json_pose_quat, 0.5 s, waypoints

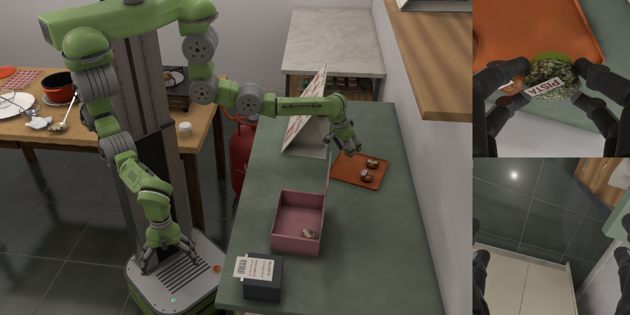R 482 -264 129, 5 -2 -100, 50 87 1, 126, tips 19 -74 146, 18 74 147, -18 74 146, -18 -74 147. L 464 611 80, 11 39 -91, -97 25 0, 40, tips 19 28 146, 18 -28 146, -18 -28 146, -18 29 146. Base. Camera 1226 -607 1098, -61 51 -61, 66 75 -4
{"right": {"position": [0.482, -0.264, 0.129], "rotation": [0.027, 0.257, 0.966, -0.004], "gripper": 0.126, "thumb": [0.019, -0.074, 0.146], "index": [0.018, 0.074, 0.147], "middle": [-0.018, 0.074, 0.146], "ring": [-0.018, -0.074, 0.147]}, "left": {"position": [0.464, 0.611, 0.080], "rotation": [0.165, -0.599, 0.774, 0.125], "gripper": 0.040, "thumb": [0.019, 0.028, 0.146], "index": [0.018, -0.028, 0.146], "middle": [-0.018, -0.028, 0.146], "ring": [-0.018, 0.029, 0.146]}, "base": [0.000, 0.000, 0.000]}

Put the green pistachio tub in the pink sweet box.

{"right": {"position": [0.481, -0.266, 0.128], "rotation": [0.027, 0.257, 0.966, -0.003], "thumb": [0.019, -0.074, 0.147], "index": [0.018, 0.074, 0.146], "ring": [-0.018, -0.074, 0.146]}, "left": {"position": [0.471, 0.418, 0.114], "rotation": [0.062, -0.408, 0.910, 0.028], "gripper": 0.025, "thumb": [0.019, 0.018, 0.143], "index": [0.018, -0.014, 0.142], "middle": [-0.018, -0.013, 0.142], "ring": [-0.018, 0.013, 0.142]}, "base": [0.000, 0.000, 0.001]}
